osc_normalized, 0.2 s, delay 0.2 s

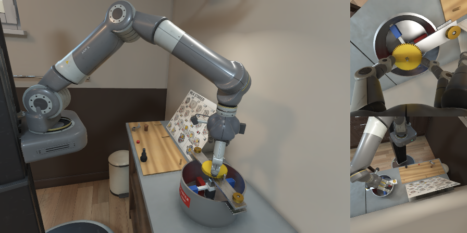R 478 -459 170, 0 1 -100, 78 63 1, 67, tips 0 -46 176, 30 124 158, 0 44 178, -30 124 157. Camera 24 -788 525, 58 73 -36, 80 -59 9

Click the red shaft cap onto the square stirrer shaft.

[-0.007, 0.055, 0.121, 0.000, 0.000, 0.000, 0.10, 0.000, 0.000, 0.000, 0.000, 0.000, 0.000, 0.000, 0.000, 0.000, 0.000, 0.000, 0.000]
